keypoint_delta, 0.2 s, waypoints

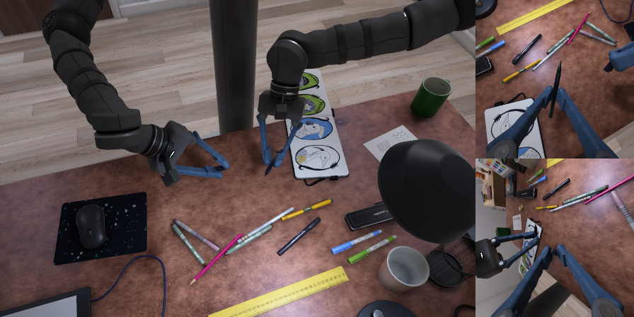R -48 652 439, 69 71 14, -58 66 -48, 11. L 79 686 482, -11 89 -44, -94 5 33, 8. Camera 772, -1 82 58, 100 1 0

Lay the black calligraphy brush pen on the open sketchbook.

R559496472510483506524474524 L534500509498497495481496495
